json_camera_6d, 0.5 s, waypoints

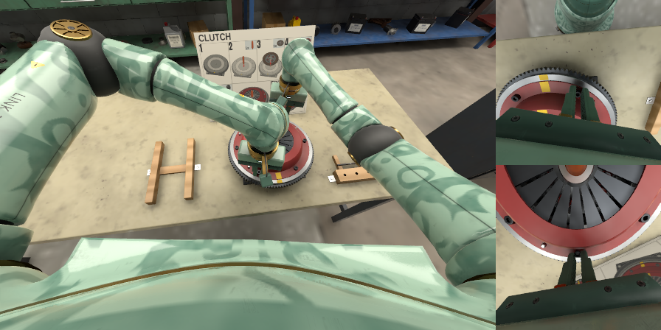R 127 -177 612, 0 49 87, -98 -16 9, 11. L 33 22 499, 0 48 88, -98 -16 9, 11. Base. Camera 529, 0 -49 -87
{"right": {"position": [0.127, -0.177, 0.612], "rotation": [-0.181, 0.858, -0.480, -0.983, -0.160, 0.085], "gripper": 0.011}, "left": {"position": [0.033, 0.022, 0.499], "rotation": [-0.182, 0.861, -0.475, -0.983, -0.160, 0.086], "gripper": 0.011}, "base": [0.000, 0.000, 0.000]}

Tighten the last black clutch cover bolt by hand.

{"right": {"position": [0.130, -0.176, 0.611], "rotation": [-0.682, 0.640, -0.355, -0.732, -0.597, 0.328], "gripper": 0.011}, "left": {"position": [0.030, 0.021, 0.500], "rotation": [-0.680, 0.643, -0.353, -0.733, -0.593, 0.333], "gripper": 0.026}, "base": [0.000, 0.000, 0.000]}
